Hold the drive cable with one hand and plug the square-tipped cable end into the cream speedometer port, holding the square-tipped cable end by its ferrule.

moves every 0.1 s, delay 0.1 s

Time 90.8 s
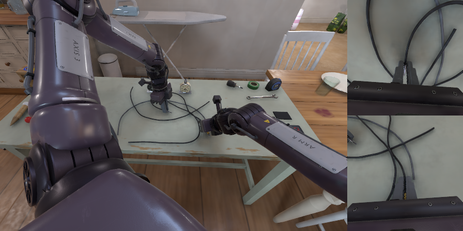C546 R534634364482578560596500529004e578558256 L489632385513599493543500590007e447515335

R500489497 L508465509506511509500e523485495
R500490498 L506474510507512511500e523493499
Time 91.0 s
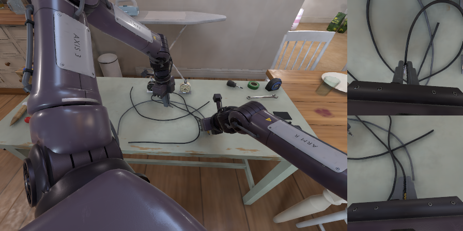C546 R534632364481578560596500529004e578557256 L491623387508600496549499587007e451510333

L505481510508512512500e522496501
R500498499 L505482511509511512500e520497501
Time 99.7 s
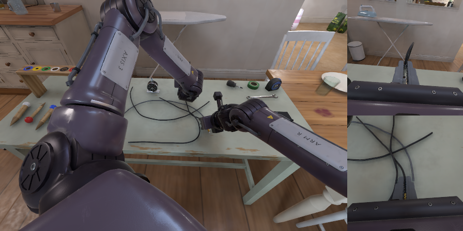C546 R534630364481578560596500529004e578556256 L514605426502518598600500497007e476522340

hold
L499499498500499500500
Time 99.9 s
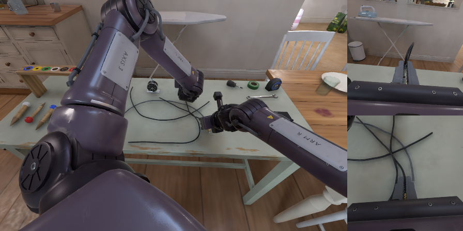C546 R534630364481578560596500529004e578556256 L514605426502517598600500498007e476523341

hold
L500498498500499500500
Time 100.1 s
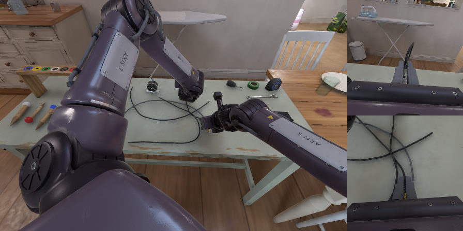C546 R534630364481578560596500529004e578556256 L514605426501518598600500499007e476523341

hold
Le499505503
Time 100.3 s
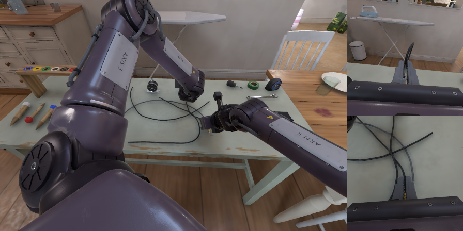C546 R534630364481578560596500529004e578556256 L514605426500518598600500500007e476523341

L499499499500499500500
L499499499
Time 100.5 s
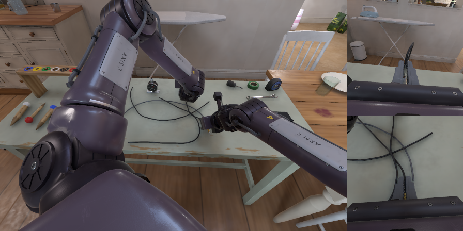C546 R534630364481578560596500529004e578556256 L514606426500518598600500500007e475524341

hold
L500498498501499500500
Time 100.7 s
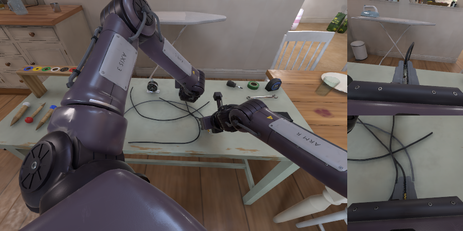C546 R534631364482578560596500529004e578556256 L514606426499518598600500501007e475525342

hold
L499499498500499500500
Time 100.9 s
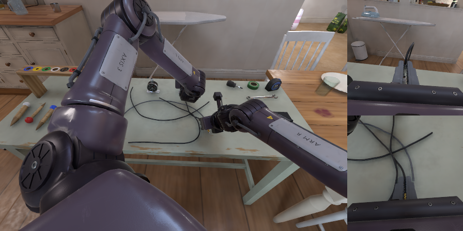C546 R534631364481578560596500529004e578556256 L514606426499517598600500501007e475525342

hold
L500499498500499499500
